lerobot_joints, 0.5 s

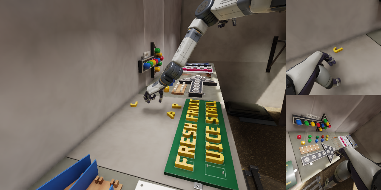R joints 99 11 -77 100 -117 102 -96, 516 58 461, 0 0 -100, 100 0 0, 96, tips 15 -12 123, 21 106 124, 4 106 125, -13 107 122, -28 104 102. L joints 90 4 144 96 -11 -34 -94, 478 515 61, 23 -11 -97, -40 -92 1, 50, tips 15 -14 124, 23 -79 125, 6 -79 125, -10 -40 66, -22 -39 60. Torso joints 884. Base. Camera -345 784 413, 91 -22 -34, -25 -97 -3
{"right_j1.pos": 98.7, "right_j2.pos": 10.5, "right_j3.pos": -76.6, "right_j4.pos": 100.3, "right_j5.pos": -116.5, "right_j6.pos": 101.6, "right_j7.pos": -96.3, "right_grip.pos": 100, "right_thumb_x.pos": 14.9, "right_thumb_y.pos": -12.0, "right_thumb_z.pos": 123.1, "right_index_x.pos": 21.1, "right_index_y.pos": 105.6, "right_index_z.pos": 124.2, "right_middle_x.pos": 3.9, "right_middle_y.pos": 106.3, "right_middle_z.pos": 125.3, "right_ring_x.pos": -12.6, "right_ring_y.pos": 106.7, "right_ring_z.pos": 121.6, "right_little_x.pos": -28.1, "right_little_y.pos": 104.4, "right_little_z.pos": 102.2, "left_j1.pos": 89.9, "left_j2.pos": 4.4, "left_j3.pos": 144.4, "left_j4.pos": 96.5, "left_j5.pos": -10.8, "left_j6.pos": -34.4, "left_j7.pos": -93.6, "left_grip.pos": 52, "left_thumb_x.pos": 14.7, "left_thumb_y.pos": -14.3, "left_thumb_z.pos": 124.4, "left_index_x.pos": 23.5, "left_index_y.pos": -79.0, "left_index_z.pos": 125.4, "left_middle_x.pos": 6.2, "left_middle_y.pos": -79.2, "left_middle_z.pos": 125.3, "left_ring_x.pos": -10.0, "left_ring_y.pos": -40.4, "left_ring_z.pos": 66.5, "left_little_x.pos": -21.6, "left_little_y.pos": -39.3, "left_little_z.pos": 60.0, "t1.pos": 884.1, "forward.pos": 0.0, "left.pos": 0.0, "turn_left.pos": 0.0}

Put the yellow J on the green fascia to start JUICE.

{"right_j1.pos": 98.9, "right_j2.pos": 10.5, "right_j3.pos": -76.4, "right_j4.pos": 100.1, "right_j5.pos": -116.3, "right_j6.pos": 101.7, "right_j7.pos": -96.5, "right_grip.pos": 100, "right_thumb_x.pos": 14.9, "right_thumb_y.pos": -12.0, "right_thumb_z.pos": 123.1, "right_index_x.pos": 21.1, "right_index_y.pos": 105.6, "right_index_z.pos": 124.3, "right_middle_x.pos": 3.9, "right_middle_y.pos": 106.3, "right_middle_z.pos": 125.3, "right_ring_x.pos": -12.6, "right_ring_y.pos": 106.7, "right_ring_z.pos": 121.6, "right_little_x.pos": -28.1, "right_little_y.pos": 104.4, "right_little_z.pos": 102.2, "left_j1.pos": 87.5, "left_j2.pos": 15.9, "left_j3.pos": 147.6, "left_j4.pos": 69.2, "left_j5.pos": -20.9, "left_j6.pos": -10.1, "left_j7.pos": -84.4, "left_grip.pos": 52, "left_thumb_x.pos": 14.5, "left_thumb_y.pos": -14.5, "left_thumb_z.pos": 124.4, "left_index_x.pos": 23.9, "left_index_y.pos": -78.8, "left_index_z.pos": 125.4, "left_middle_x.pos": 6.2, "left_middle_y.pos": -79.0, "left_middle_z.pos": 125.3, "left_ring_x.pos": -10.1, "left_ring_y.pos": -40.4, "left_ring_z.pos": 66.8, "left_little_x.pos": -21.4, "left_little_y.pos": -39.3, "left_little_z.pos": 60.1, "t1.pos": 881.4, "forward.pos": 0.0, "left.pos": 0.0, "turn_left.pos": 0.0}
